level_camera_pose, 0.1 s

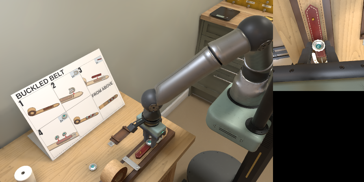R 52 760 571, 0 100 0, -69 0 73, 29. Camera 818, 0 66 75, 100 0 0
R513690393500600500431500573029

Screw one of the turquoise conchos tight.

R513690393500600500431500573000
